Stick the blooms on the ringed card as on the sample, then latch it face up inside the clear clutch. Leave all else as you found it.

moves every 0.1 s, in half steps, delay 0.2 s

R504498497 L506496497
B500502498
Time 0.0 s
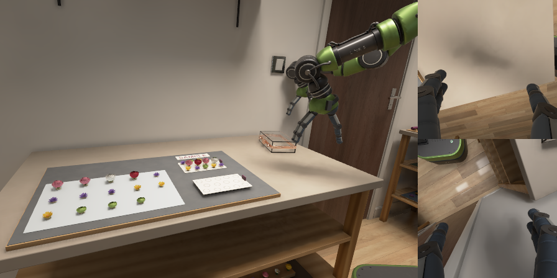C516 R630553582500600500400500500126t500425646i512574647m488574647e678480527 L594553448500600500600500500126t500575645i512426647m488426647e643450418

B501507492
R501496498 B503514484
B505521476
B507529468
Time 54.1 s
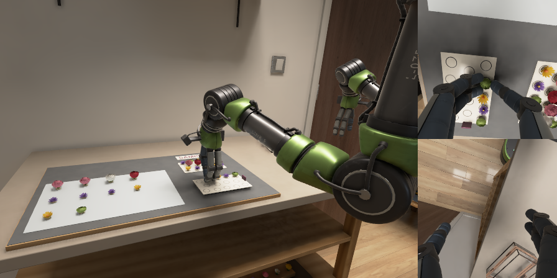C516 R639553490500600499429500429123t500429645i512570646m488570646e660535407 L502574416500600500461500592010t500513646i512485647m488487646e568541340

hold
hold
L499500497
hold
hold
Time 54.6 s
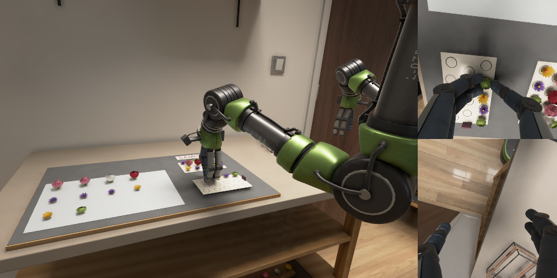C516 R639553490500600499429500429123t500429645i512570646m488570646e660535407 L502575416500600500461500592010t500514646i512486647m488487646e568541340

hold
Lt500498499i500503499
Lt500499500i500501500m500501500
Lt500501500i500499500m500499500
Lt500502500i500498500m500497500
Lt500503500i500496500m500496500
Lt500504500i500495500m500495500
Lt500506500i500493500m500494500
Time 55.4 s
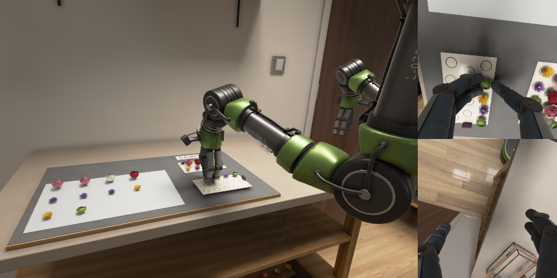C516 R639553490500600499429500429123t500429645i512570646m488570646e660535407 L502575416500600500461500592012t500515646i512485647m488486646e568541340

Li500493500m500496500
Li500494500
Li500495500
L503496499
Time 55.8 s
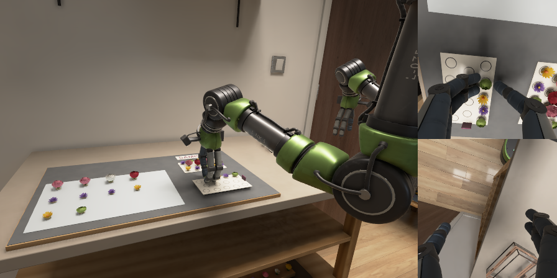C516 R639553490500600499429500429123t500429645i512570646m488570646e660535407 L502575416500600500461500592023t500520646i512480646m488480646e568541340

L502480496i500501500
L505466491i500503500
L511468474i500504500
L520482458
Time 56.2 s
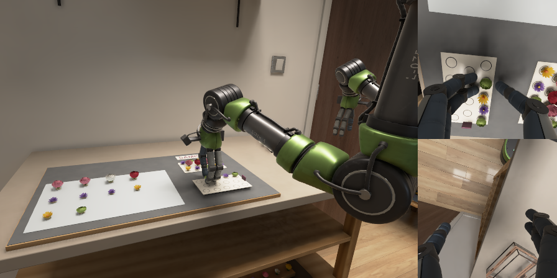C516 R639553490500600499429500429123t500429645i512570646m488570646e660535407 L502574415500600500461500592027t500522646i512475646m488480646e568541340

L519498460
L510506476
L505508491
L501508498
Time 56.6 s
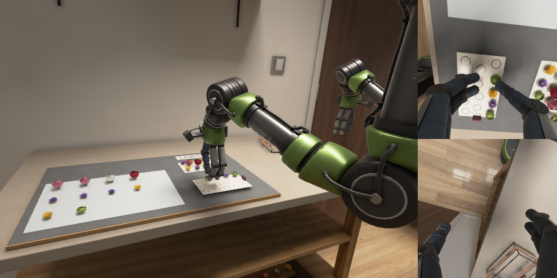C516 R639553490500600499429500429123t500429645i512570646m488570646e660535407 L504570410500600501461499592025t500522646i512479646m488480646e571541337

L500506500
L501500498
L501488498
L495474497
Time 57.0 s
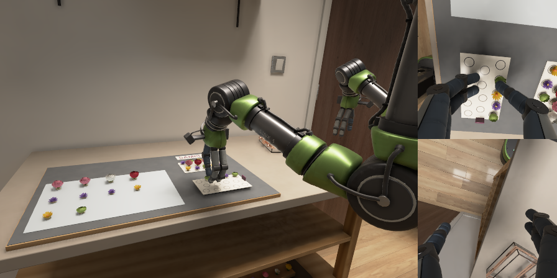C516 R639554490500600499429500429123t500429645i512570646m488570646e660535407 L505572410500600500461500592025t500521646i512479646m488480646e571541336

L460474490
L419482482
L388492472
L374496469500502500500
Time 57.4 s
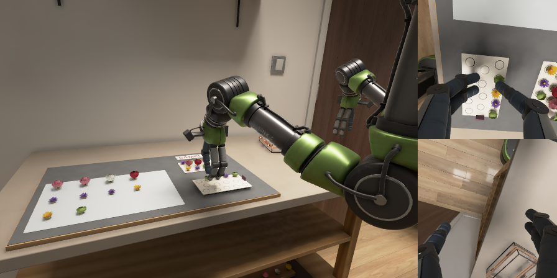C516 R639553490500600499429500429123t500429645i512570646m488570646e660535407 L503569409500600500461500592025t500522646i512479646m488480646e570541337

L371496470
L371496470
L373494471
L374494469
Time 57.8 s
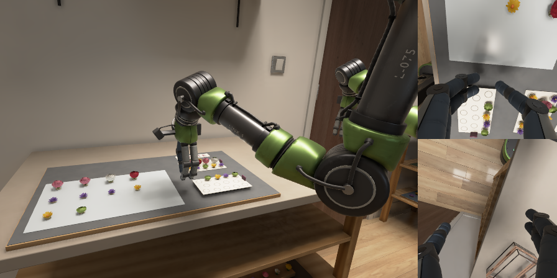C516 R639553490500600499429500429123t500429645i512570646m488570646e660535407 L483568405500600500462500592025t500522646i512479646m488480646e559540344

L374496469
L376496470
L392496474
L416496478
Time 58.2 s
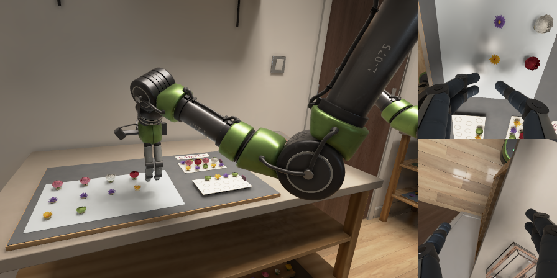C516 R639553490500600499429500429123t500429645i512570646m488570646e660535407 L461568400501600500462500592025t500522646i512479646m488480646e543536349

L451496485
L479496493
hold
hold
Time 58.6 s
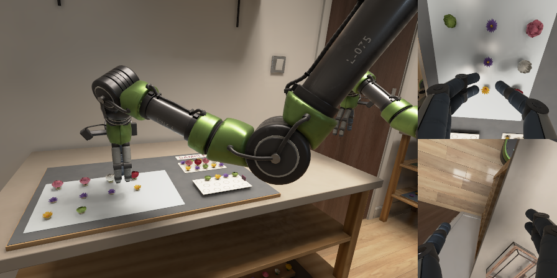C516 R639553490500600499429500429123t500429645i512570646m488570646e660535407 L445568397501600500462500592025t500522646i512479646m488480646e531531351

hold
hold
hold
hold
L503496499
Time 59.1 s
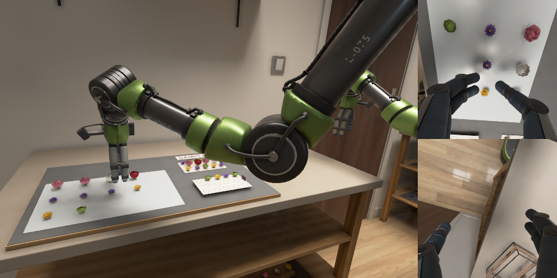C516 R639553490500600499429500429123t500429645i512570646m488570646e660535407 L444567397500600500462500592025t500522646i512479646m488480646e530531351

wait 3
L484514492
L470530484
L468548483
L482552488
L494538494
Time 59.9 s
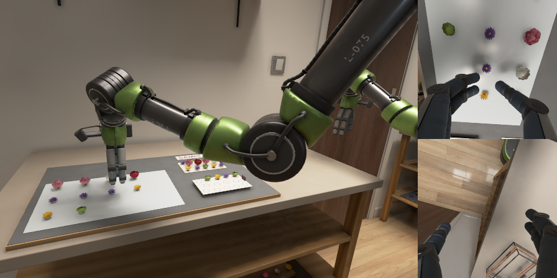C516 R639553490500600499429500429123t500429645i512570646m488570646e660535407 L442569396500600500462500592025t500522646i512479646m488480646e529530351

hold
hold
hold
hold
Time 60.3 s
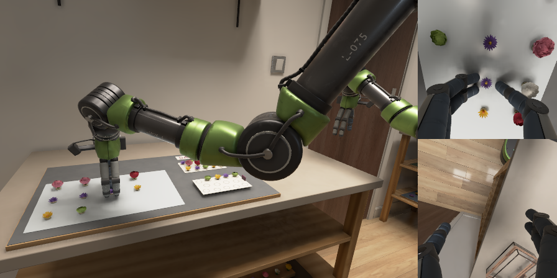C516 R639553490500600499429500429123t500429645i512570646m488570646e660535407 L439577394500600500462500592025t500522646i512479646m488480646e528530351

hold
Lt500494500i500504501m500504501
hold
Li500504500m500504500
Lt500494500i500506500m500506500
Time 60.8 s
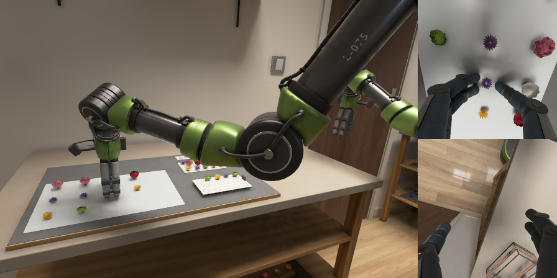C516 R639553490500600499429500429123t500429645i512570646m488570646e660535407 L439577394500600500462500592022t500519646i512481647m488481647e528530351

Lt500500499i500506500m500506500
Li500503500m500501500
Lt500495498i500503498m500502498
hold
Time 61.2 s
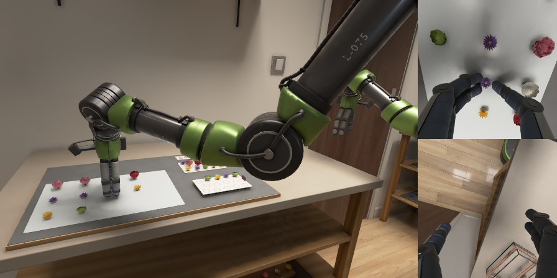C516 R639553490500600499429500429123t500429645i512570646m488570646e660535407 L439577394500600500462500592015t500517646i512484648m488485647e528530351

L503496499i500501499m500501499
L503492499i500502499
L508474502i500503499
L521446507t500497499m500503499
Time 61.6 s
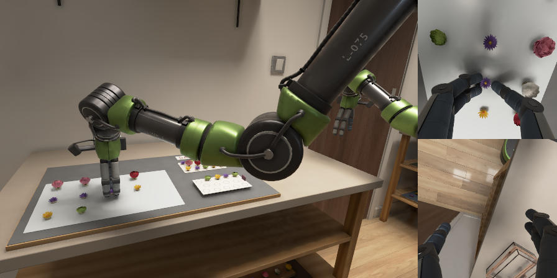C516 R639553490500600499429500429123t500429645i512570646m488570646e660535407 L439577394500600500462500592014t500515645i512484647m488484646e528530351

L549436515
L586448526
L617472535498500499500
L634488542
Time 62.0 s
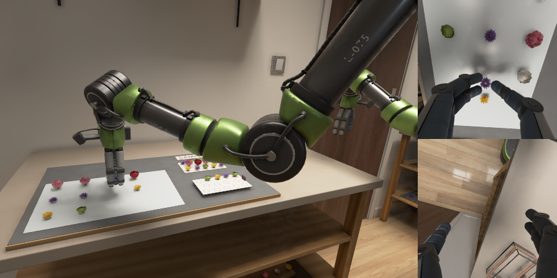C516 R639553490500600499429500429123t500429645i512570646m488570646e660535407 L444569396500600500462500592013t500515645i512484647m488484646e529531351

L638498542
L640502543
L640504543
L640506543
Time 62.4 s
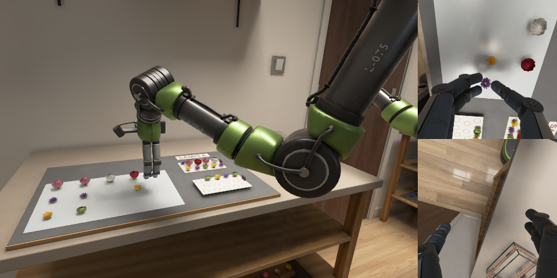C516 R639553490500600499429500429123t500429645i512570646m488570646e660535407 L466567403500600499462500592013t500515645i512484647m488484646e544537350

L629510539
L609514533
L576512523
L544508512
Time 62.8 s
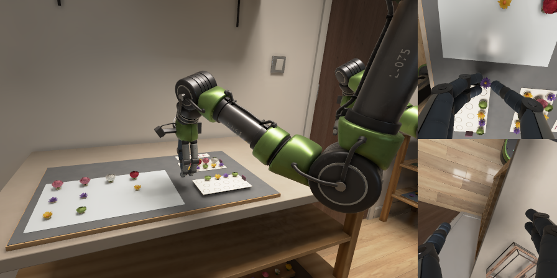C516 R639553490500600499429500429123t500429645i512570646m488570646e660535407 L488568410500600499462500592013t500515645i512484647m488484646e559540345

hold
hold
hold
hold
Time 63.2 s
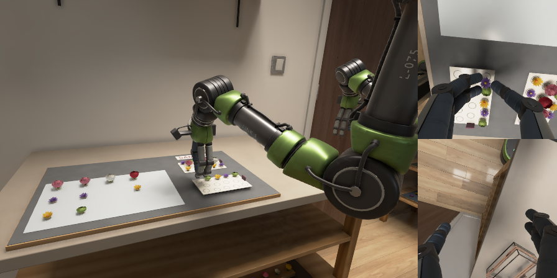C516 R639553490500600499429500429123t500429645i512570646m488570646e660535407 L496570412500600499462500592013t500515645i512484647m488484646e564541342

hold
L499498497
hold
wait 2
L501516498500498500500
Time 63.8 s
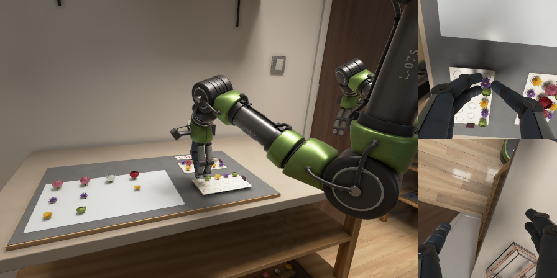C516 R639553490500600499429500429123t500429645i512570646m488570646e660535407 L496570412500600500462500592013t500515645i512484647m488484646e564541342

L501532498
L501532498
L501518498
L501506498502500501500
hold
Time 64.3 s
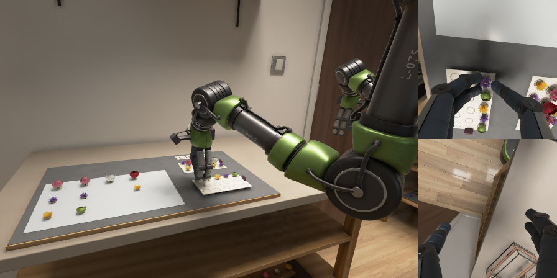C516 R639553490500600499429500429123t500429645i512570646m488570646e660535407 L495574412500600499461501592013t500515645i512484647m488484646e565541342

hold
hold
Lt500499500i500502500m500501500
Lt500499500i500500501m500500501
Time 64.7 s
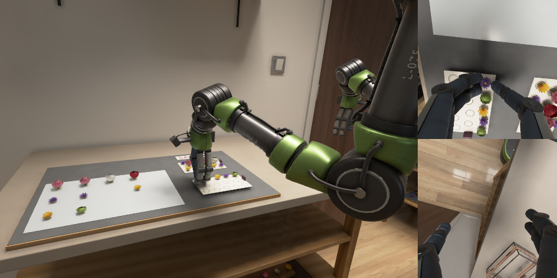C516 R639553490500600499429500429123t500429645i512570646m488570646e660535407 L495575412500600500461500592013t500515645i512484647m488484646e566541341

Lt500502500i500498500m500498500
Lt500503500i500497500m500497500
Lt500504500i500495500m500496500
Lt500504500i500495500m500496500
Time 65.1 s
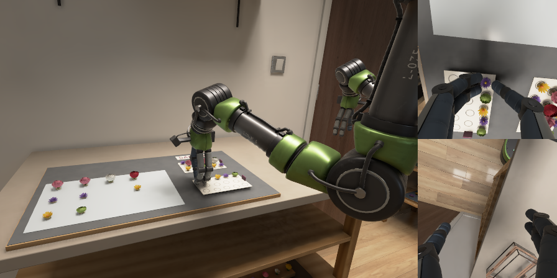C516 R639553490500600499429500429123t500429645i512570646m488570646e660535407 L495575412500600500461500592015t500516646i512483647m488483647e566541341

Li500495500
Li500496500m500497500
L501498498i500497500
Lm500498500
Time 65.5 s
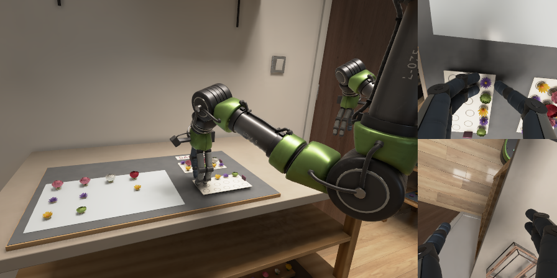C516 R639553490500600499429500429123t500429645i512570646m488570646e660535407 L495575412500600500461500592023t500520646i512479647m488480647e566541341

L502488496
L503472495i500501500m500500499
L508466484t500501500i500502500m500501500
L516474466
L520490458i500502500
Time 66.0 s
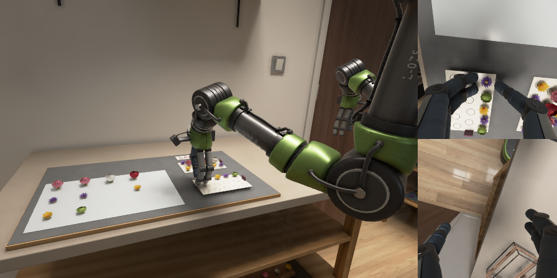C516 R639553490500600499429500429123t500429645i512570646m488570646e660535407 L496573412500600500461500592025t500520646i512477647m488478646e565541341

L514502469
L508506484
L503510495
L501508498
